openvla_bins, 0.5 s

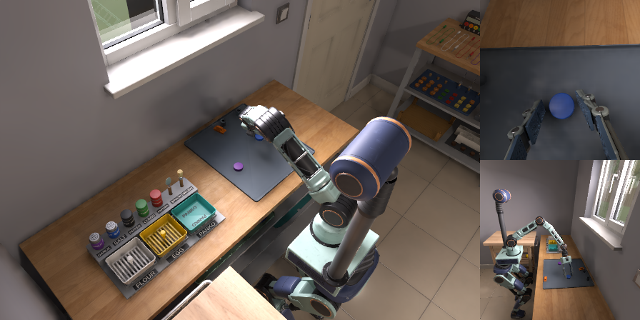R 94 -127 1869, 20 20 96, 89 37 -26, 58. Base. Camera 1364, 4 -65 -76

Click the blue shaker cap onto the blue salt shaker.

128 128 128 128 128 128 21 128 128 128
